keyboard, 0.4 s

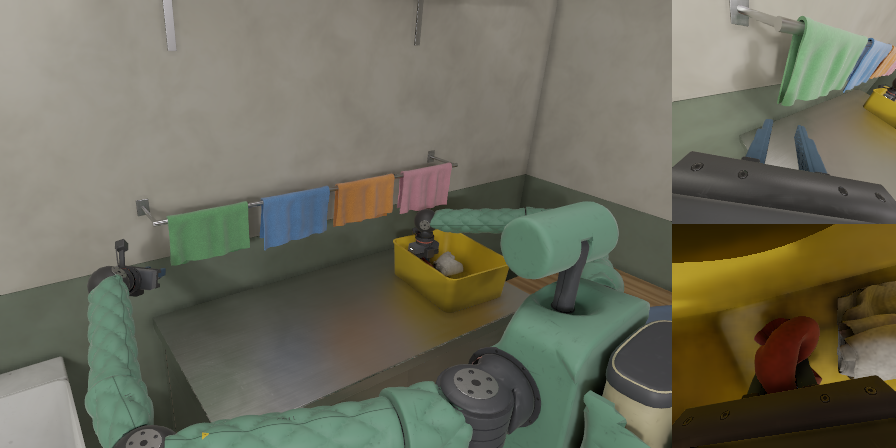R 350 922 1689, 0 100 0, 88 0 47, 23. L -469 667 1185, 15 34 93, 99 0 -16, 32. Base. Camera 948, 1 40 92, 100 -3 0

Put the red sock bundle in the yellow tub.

R> f8 z16
